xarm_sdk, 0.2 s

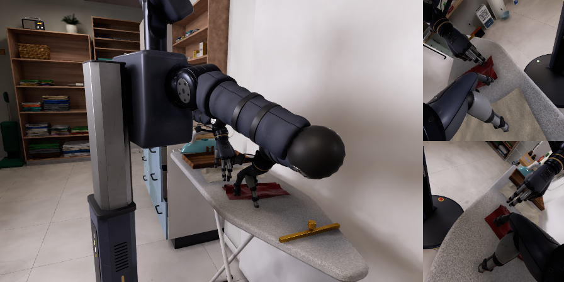R 286 -202 902, -1 -7 -100, 17 98 -7, 96, tips 15 -12 123, 23 105 124, 6 104 126, -10 40 66, -21 39 59. L 340 7 923, 4 13 -99, 26 95 14, 96, tips 15 12 123, 24 -104 125, 6 -105 126, -10 -40 66, -21 -39 59. Base. Camera -295 -763 1289, 59 78 -23, 80 -60 3
right.set_servo_cartesian([286.2, -202.3, 901.9, -176.2, 0.0, 170.4])
right.set_gripper_position(850)
right.move_thumb(15.1, -11.8, 122.9)
right.move_index(23.4, 105.4, 124.2)
right.move_middle(6.4, 104.2, 126.1)
right.move_ring(-9.8, 39.8, 66.1)
right.move_little(-21.2, 39.1, 59.5)
left.set_servo_cartesian([340.3, 7.0, 923.3, 172.0, 0.1, 164.6])
left.set_gripper_position(850)
left.move_thumb(14.9, 11.8, 123.1)
left.move_index(23.9, -104.5, 124.8)
left.move_middle(6.2, -104.8, 125.9)
left.move_ring(-9.7, -39.9, 65.7)
left.move_little(-21.5, -39.4, 59.4)
base.move(0.0, 0.0, 0.0)

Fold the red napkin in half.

right.set_servo_cartesian([285.5, -202.3, 904.8, -175.9, -0.1, 170.4])
right.move_thumb(15.2, -11.0, 123.2)
right.move_index(23.4, 105.3, 124.2)
right.move_middle(6.4, 105.2, 125.1)
right.move_ring(-9.8, 39.9, 66.1)
right.move_little(-21.4, 39.5, 59.1)
left.set_servo_cartesian([339.3, 7.7, 927.5, 172.0, 0.0, 164.6])
left.move_thumb(15.0, 11.6, 123.3)
left.move_index(24.0, -105.8, 124.6)
left.move_middle(6.2, -105.8, 124.9)
left.move_ring(-9.8, -39.8, 65.7)
left.move_little(-21.3, -39.5, 59.4)
